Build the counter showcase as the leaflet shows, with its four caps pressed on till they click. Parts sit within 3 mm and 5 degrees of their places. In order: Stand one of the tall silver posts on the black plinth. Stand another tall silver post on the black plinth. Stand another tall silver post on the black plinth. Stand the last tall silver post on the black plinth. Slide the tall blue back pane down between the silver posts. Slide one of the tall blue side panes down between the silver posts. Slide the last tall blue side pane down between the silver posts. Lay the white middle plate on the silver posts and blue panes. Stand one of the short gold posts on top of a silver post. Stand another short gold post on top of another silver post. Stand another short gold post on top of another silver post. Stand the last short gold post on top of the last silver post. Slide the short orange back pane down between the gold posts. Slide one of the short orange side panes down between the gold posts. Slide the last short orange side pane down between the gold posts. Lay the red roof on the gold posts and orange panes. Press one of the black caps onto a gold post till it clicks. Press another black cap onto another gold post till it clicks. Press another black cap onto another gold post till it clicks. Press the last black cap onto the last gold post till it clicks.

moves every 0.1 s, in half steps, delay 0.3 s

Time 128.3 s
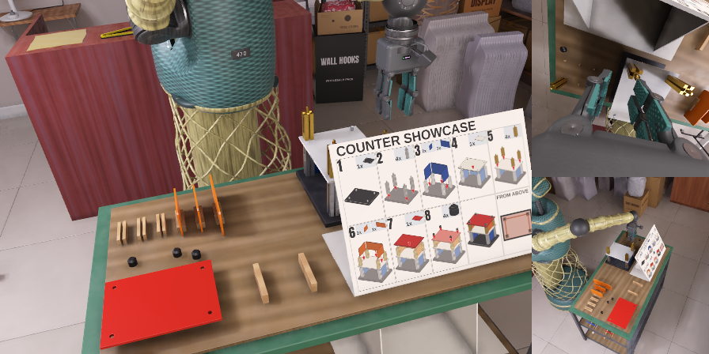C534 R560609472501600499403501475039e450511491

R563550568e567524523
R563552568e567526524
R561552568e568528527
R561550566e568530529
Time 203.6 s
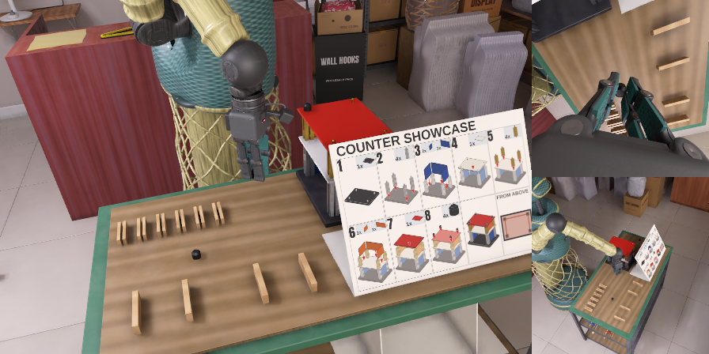C534 R486628449500600500464500407015e420488504

R589456525e541496518
R591456525
R587460522
R574470520
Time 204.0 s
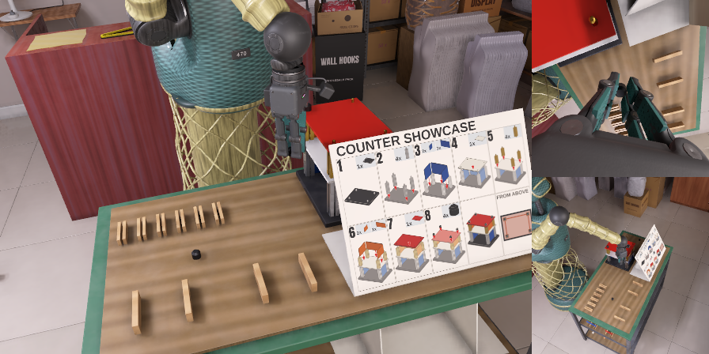C534 R506619454500600500464500407015e431486509

R556486514
R533506508
R509522504
R500518500
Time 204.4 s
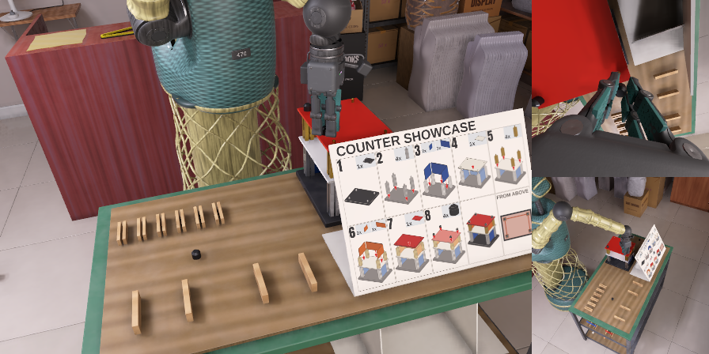C534 R523611459500600500464499407015e441485513

hold
hold
hold
R500506498
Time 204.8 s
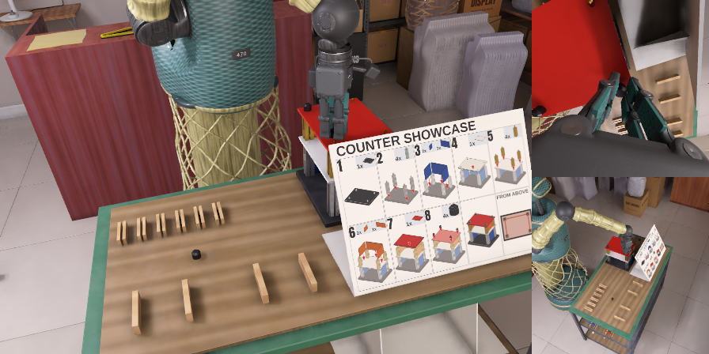C534 R526614459500600500464500407015e445487513

R500512498
R500514498
R500516500
R502520502
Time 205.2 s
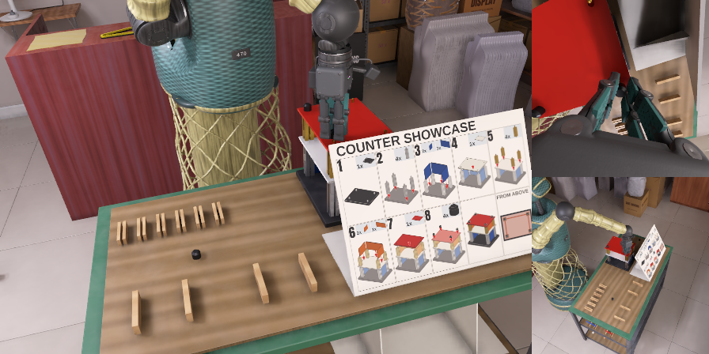C534 R526615459500600500464500407015e445487512

R502522502
R500522500
R500526502
R500528500
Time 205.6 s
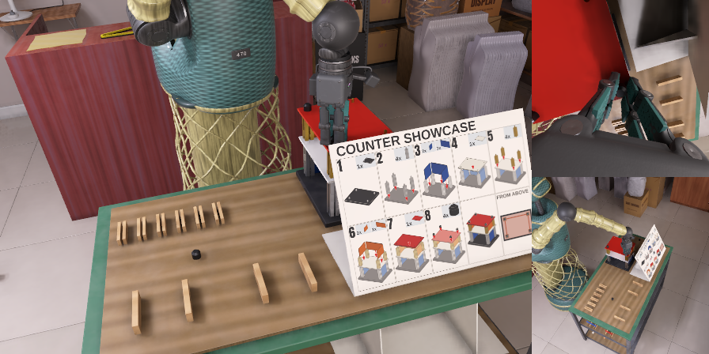C534 R526618459500600500464500407015e447489511

hold
hold
R500516502
R500508502502500500520
R500504500
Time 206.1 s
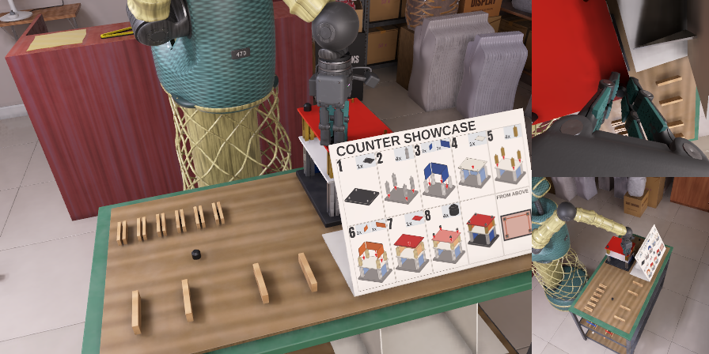C534 R526618459500600499464499407015e447489511

hold
hold
R500496502
R500476502
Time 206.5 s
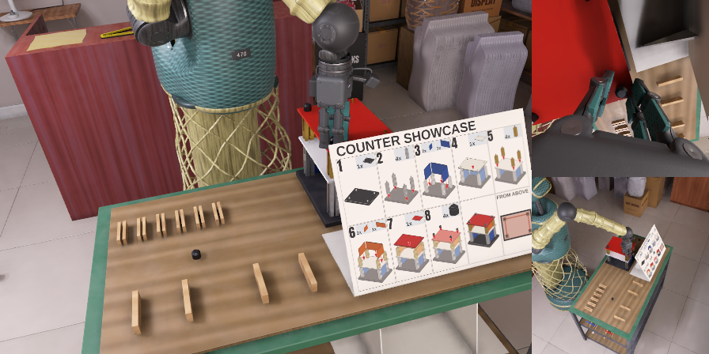C534 R526619459500600500464500407036e447489511

R498454500
R485442495500504500500
R467446490500510500500
R444476482500516500500
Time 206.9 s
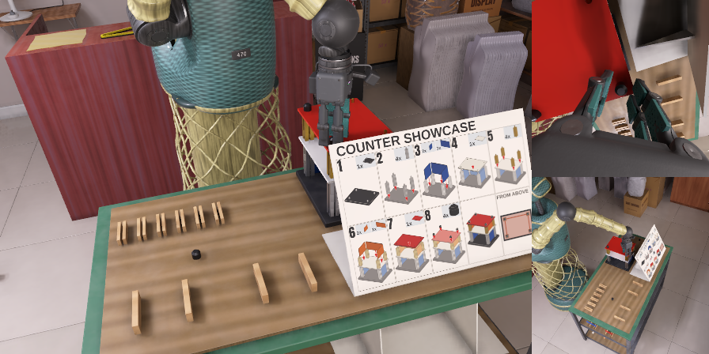C534 R526616459500600500464500407035e446488512

R423508476500522500500e458490496
R414536472500524500500e460498486
R416550472500524500500e468504484
R417558475500524502500
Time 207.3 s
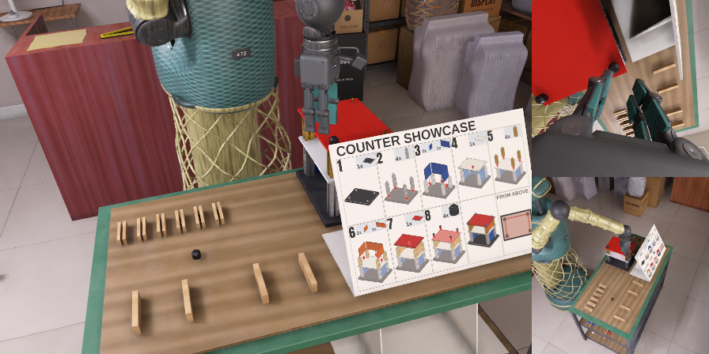C534 R517608456500600500456500410035e439483515

R417560475500524502500
R416562472500524500500
R414562472500524500500
R416562472500524500500
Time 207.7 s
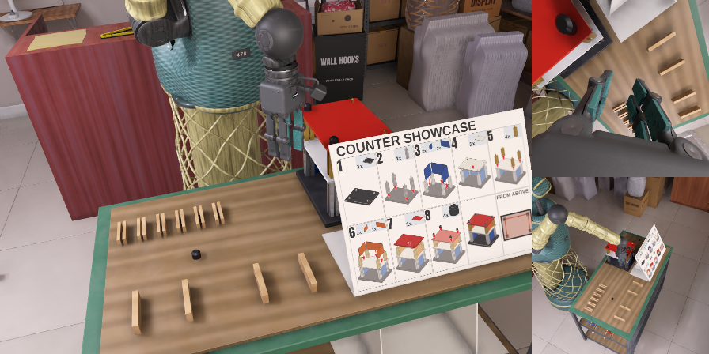C534 R500617451501600500442500419035e432484512

R418560473500524502500
R418560473498524502500
R418560473498524500500
R416560472498524500500
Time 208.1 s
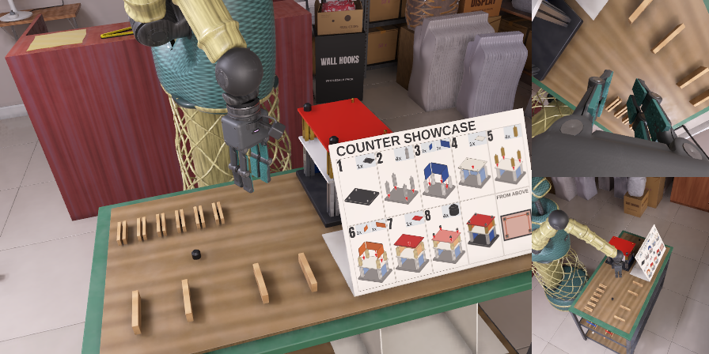C534 R482631444501600500428501431035e426488506

R416564472500524502500
R422564473500524502500
R429564475498522500500
R448556482498514500500
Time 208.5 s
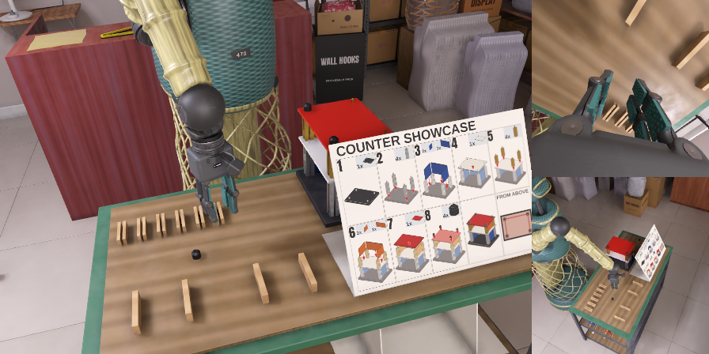C534 R461647437501600500415501447035e422493499

R469544490500508502500
R489524496
hold
R502498502498500500500
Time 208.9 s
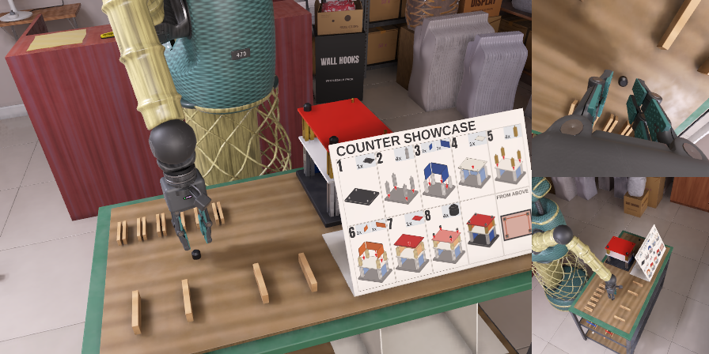C534 R448659432502600500409502459035e418501491

hold
hold
R502516500e496512489
R502532502e501524482
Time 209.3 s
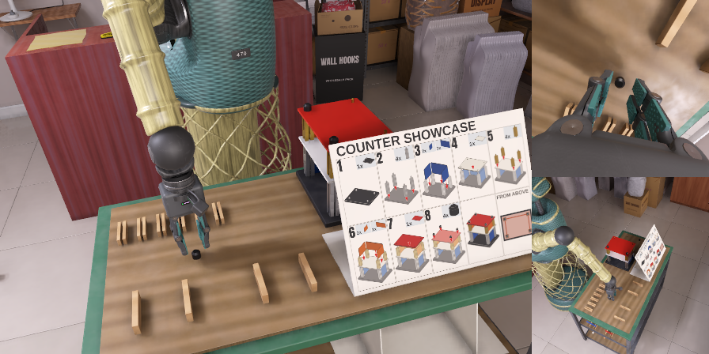C534 R447662432501600499408501461035e418503489

R500540502
R500536500
R502520500
hold
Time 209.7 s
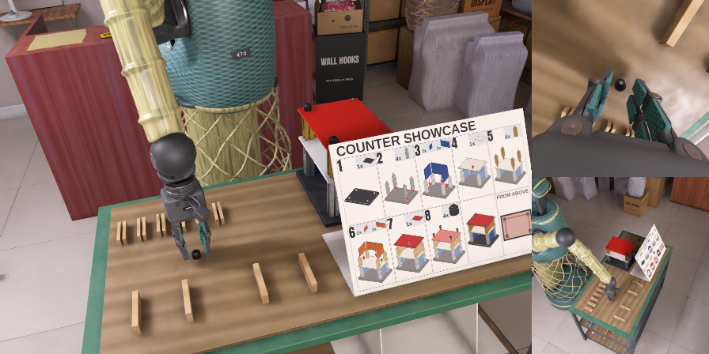C534 R447667432501600499408501461035e418506487

hold
R500500500500500500472
R500500500
hold
